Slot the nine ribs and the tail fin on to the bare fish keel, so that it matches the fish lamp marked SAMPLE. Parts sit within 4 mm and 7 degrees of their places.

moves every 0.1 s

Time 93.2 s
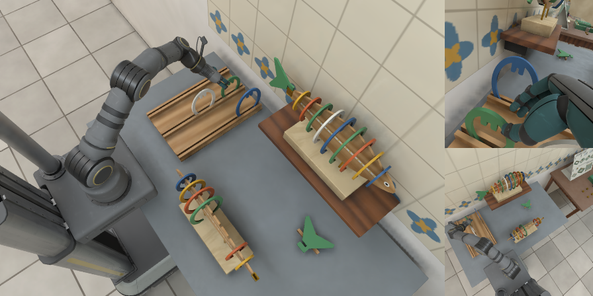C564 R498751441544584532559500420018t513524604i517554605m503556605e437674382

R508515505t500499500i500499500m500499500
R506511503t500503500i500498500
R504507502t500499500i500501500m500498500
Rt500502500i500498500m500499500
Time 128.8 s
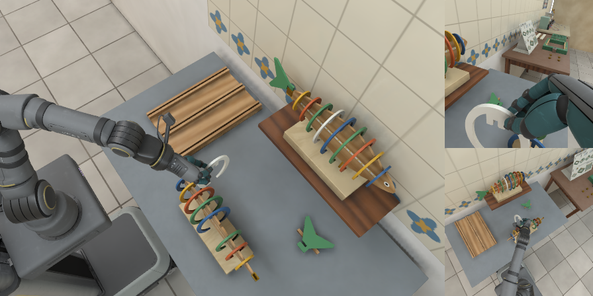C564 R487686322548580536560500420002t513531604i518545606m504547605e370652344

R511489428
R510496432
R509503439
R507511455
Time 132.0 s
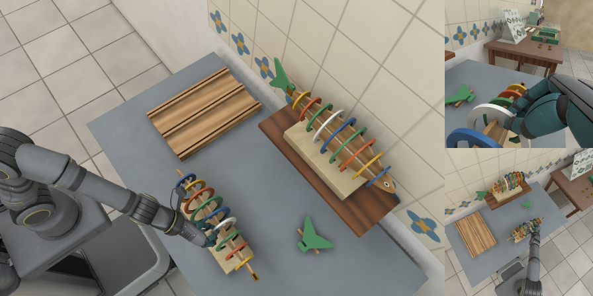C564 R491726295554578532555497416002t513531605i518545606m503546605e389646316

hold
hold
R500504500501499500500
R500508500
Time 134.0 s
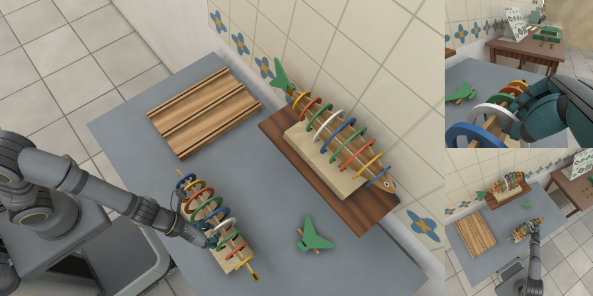C564 R491729295553578533555498417013t513526605i518552606m503552605e390646315

hold
hold
hold
hold
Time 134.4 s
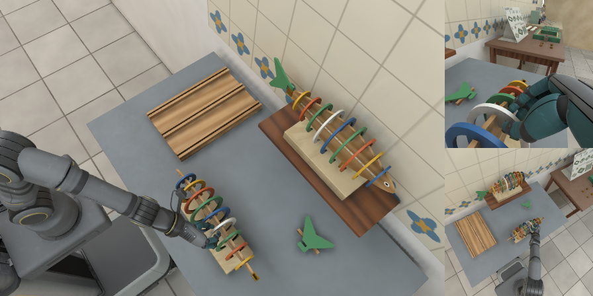C564 R491729295553578533555498417013t513526605i518552606m503552605e390646315

hold
hold
R499491500
R498482499
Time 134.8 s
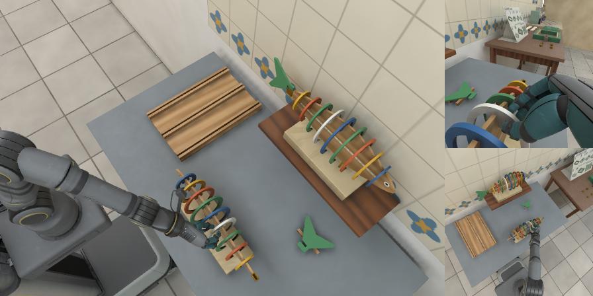C564 R491728294553578533555498417013t513526605i518552606m503552605e390646315

R498472499500497501500
R499469499499494502500
R503470503498489503500
R508475507497486504500
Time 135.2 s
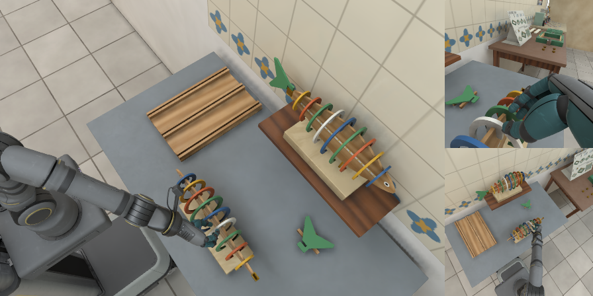C564 R490719295550579536560498420013t513526605i518552606m503552605e384644314

R510484509497487504500
R510492509497489503500
R507498507
hold
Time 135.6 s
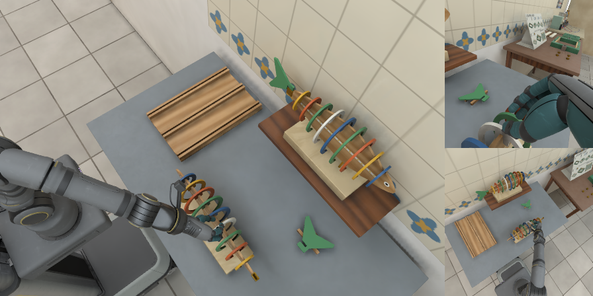C564 R493715297542582539570498429013t513526605i518552606m503552605e385644312

hold
hold
hold
hold
B504494500
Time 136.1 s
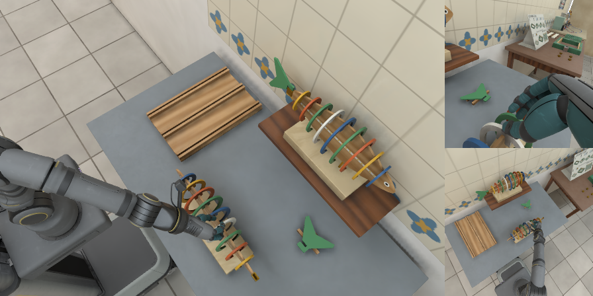C564 R493715298542582539571498429013t513526605i518552606m503552605e385644312

B511485500
B519474500
B525465500
B530458500
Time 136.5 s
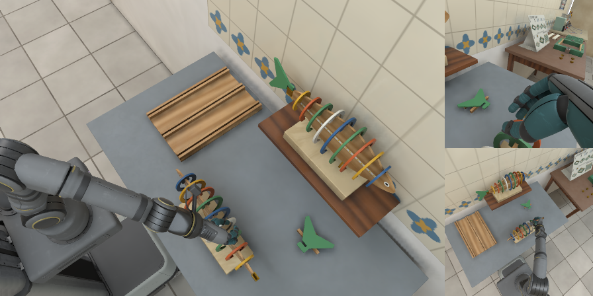C564 R505715294542582539571497429013t513526605i518552606m503552605e397644308

B534453500
R501500500 B537449500
B537449500
B535451500
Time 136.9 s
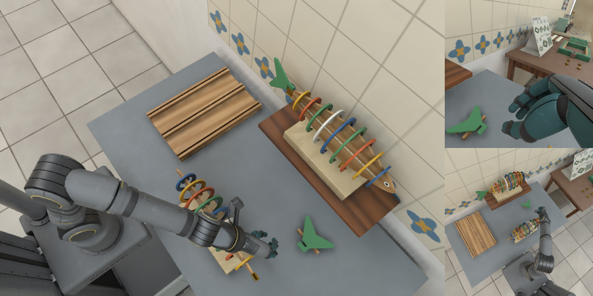C564 R530715286542582539571498429013t513526605i518552606m503552605e422644300

B532455501
B528461501
B522470500
B515479500
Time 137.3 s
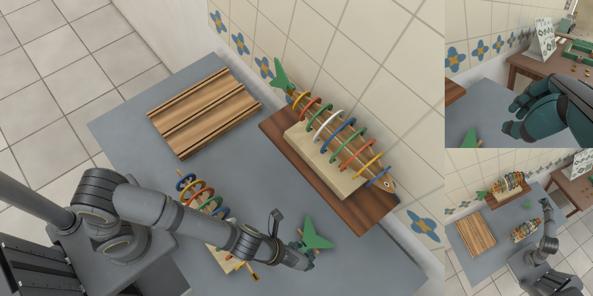C564 R551716280542582539571498429013t513526605i518552606m503552605e442644294

R498498502500500500500 B508490500
hold
hold
hold
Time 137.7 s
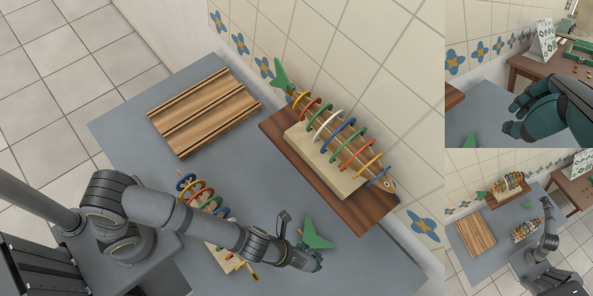C564 R553715279542582539571498429013t513526605i518552606m503552605e445644293

hold
R505503503499496501500i500501500
R508506507498492502500t500494500i500507500m500506500
R512511510496487504500t500488500i500512500m500512500
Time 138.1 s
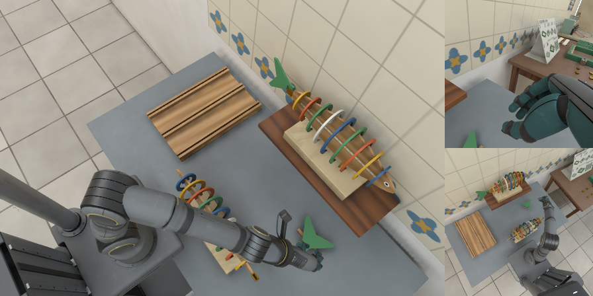C564 R554716280540583540573498432016t513525605i518554606m503554605e446645293

R514516512495482505500t500484500i500516500m500516501
R515520513494479505500t500482500i500517500m500518501
R515522513493477504500t500482500i500518500m500518500
R515523512493476504500t500481499i500518499m500518499
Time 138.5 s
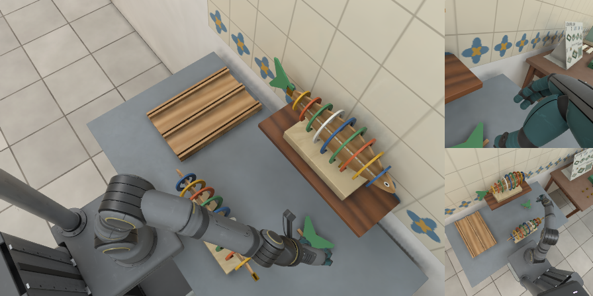C564 R558722284526587541586498449056t512505605i518574606m503574606e454647292

R514524512492475504500t500484498i500515498m500515499
R513525510492475503500
R512525510491476503500
R511525509491476502500
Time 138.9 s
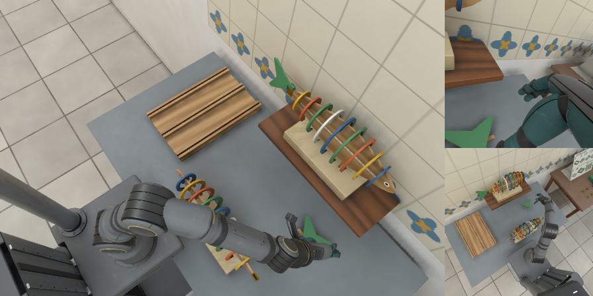C564 R562730288511592538597499475081t512490603i518589604m503589605e463652289

R510525508491476501500
R509526508491476501500
R509526507491476500500
R509526508491476500500
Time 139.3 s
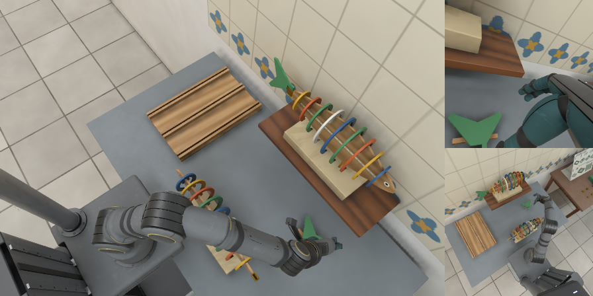C564 R565739290500596529600499502081t512490603i518589604m503589605e471658287

R509527508491476499500
R508528507491476498500
R507529506492476498500
R507529506492476497500
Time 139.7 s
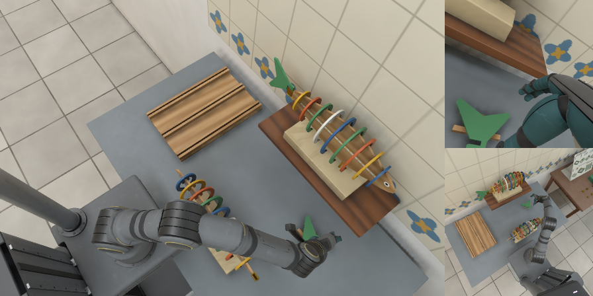C564 R567748292495598519596499530081t512490603i518589604m503589605e478665285

R506530506492476497500
R506532505492476496500
R505534505492476495500
R504535504493477495500
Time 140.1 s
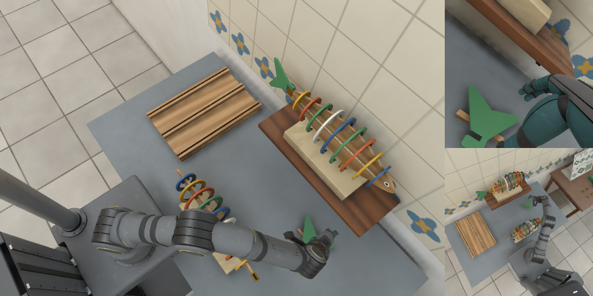C564 R569759293495600508584500555081t512490603i518589604m503589605e484673282

R503534504494479495500
R502529503495483496500
R501522502496488496500
R501514501498493498500
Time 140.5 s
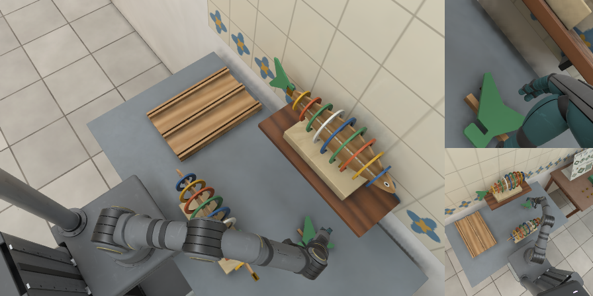C564 R570769294499600501570500571081t512490603i518589604m503589605e488681281

hold
hold
R500500500
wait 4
R499499500
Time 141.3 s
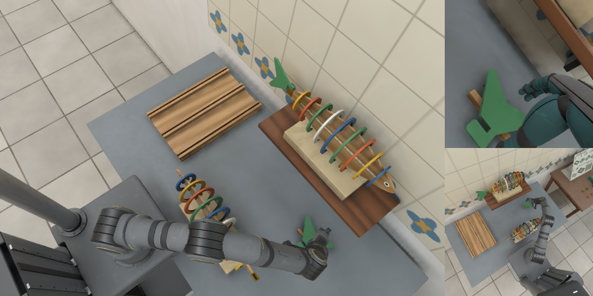C564 R570770294500600500568500573081t512490603i518589604m503589605e489683280

hold
hold
hold
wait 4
R500506502
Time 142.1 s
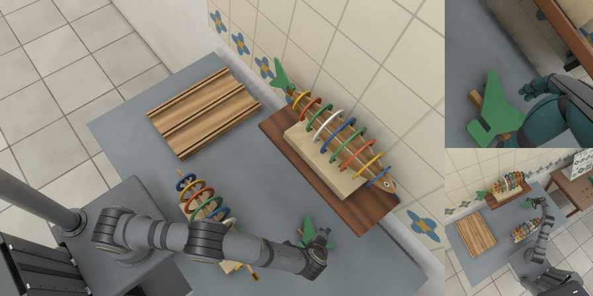C564 R570770294500600500569500573081t512490603i518589604m503589605e489682280

R501513503499499500500
R501518503
R501520502
R501518501
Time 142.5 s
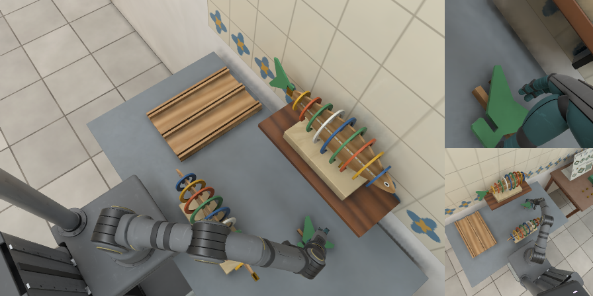C564 R571776295500600500568501573081t512490603i518589604m503589605e490685280

R500515500
R500510500
hold
hold
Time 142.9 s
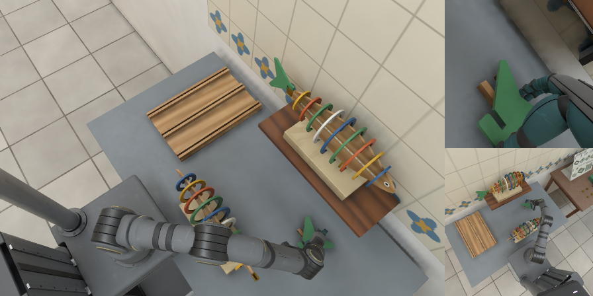C564 R571779295500600500568501573081t512490603i518589604m503589605e491688280

hold
Rt500507501i499493501m500497500
Rt500509501i499491501m500494500
Rt500508501i500492501
Rt500502500m500494500
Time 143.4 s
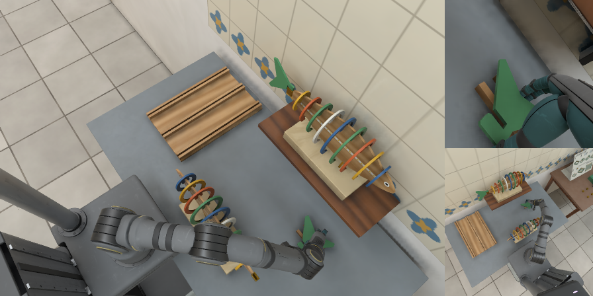C564 R571779295500600500568500573076t513496604i517582605m503585605e491688280

Rt500505501m500499500
Rt500509502i500495501m500498501
Rt500510502m500499501
Rt500510501i500494501m500497500
Rm500496500
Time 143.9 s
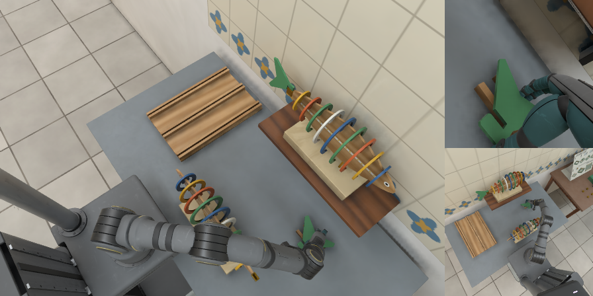C564 R571779295500600500568500573074t513497604i518582605m503585605e491688280

hold
hold
R500489500
R499480500
R494475499499500504500
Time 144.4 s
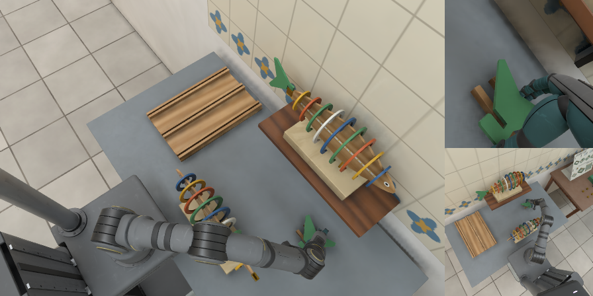C564 R570776295500600499568500573074t512497604i518581605m503585605e490686280

R487477498497500510500
R480481495493500516500
R476485494491501520500
R473488491489502522500
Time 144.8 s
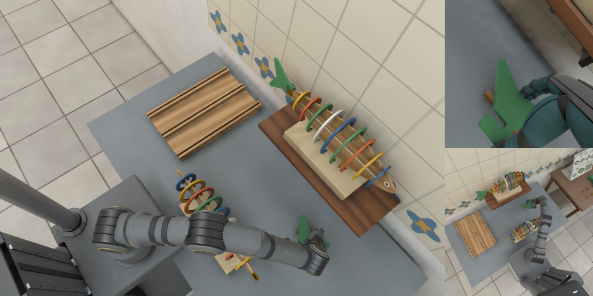C564 R564770293483598493567517573074t512497604i518581605m503585605e489681284

R472490489487503522500
R472490487486503522500
R473490486484504521500t501509501
R475489485483505519500
